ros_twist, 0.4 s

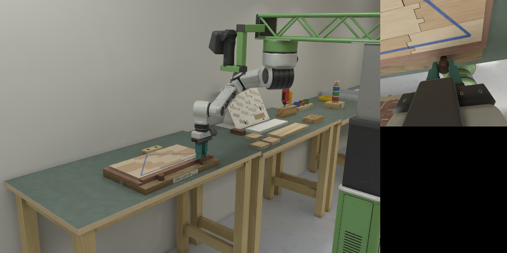R 623 153 73, 0 0 -100, 3 -100 0, 27. Base. Camera -535 1408 677, 68 -69 -26, -71 -70 1

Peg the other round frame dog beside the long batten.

twist: {linear: {x: -0.001, y: 0.001, z: -0.026}, angular: {x: 0.00, y: 0.00, z: 0.00}}
gripper: {position: 0.000}
cmd_vel: {linear: {x: 0.000, y: 0.000}, angular: {z: 0.000}}
